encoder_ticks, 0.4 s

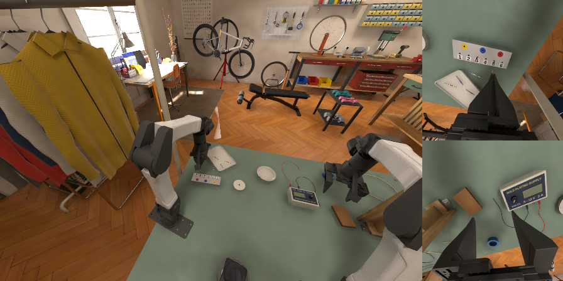R joints 1 24 76 79 89 3, 399 -292 118, 2 1 -100, 4 100 2, 75. L joints 1 1 109 68 90 17, 301 284 95, 4 0 -100, -28 96 -1, 2. Camera -84 37 655, 69 33 -65, 43 -90 0
2054,2317,2917,2944,3063,2079,75,2057,2055,3293,2817,3071,2240,2

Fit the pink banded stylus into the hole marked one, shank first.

2054,2317,2917,2944,3063,2079,75,2189,2109,3237,2815,3068,2364,0
